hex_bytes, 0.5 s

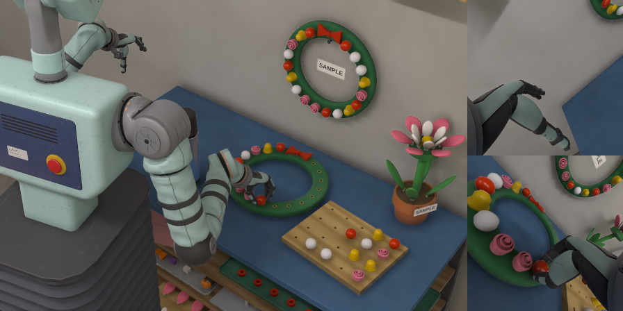R 76 1290 1409, 15 99 -2, 85 -12 51, 20, tips 12 22 104, 15 54 105, 5 53 105. L -295 1052 1757, 14 97 22, -52 26 -81, 81, tips 13 10 103, 18 -89 104, 3 -90 105. Base. Camera 2021, 0 63 78, 100 0 0

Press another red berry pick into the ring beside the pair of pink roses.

7F67FF8057F47FD803F197F07A684A7FF82E81A80382C8198087F6806800800800000800800800800800800800800800800800800
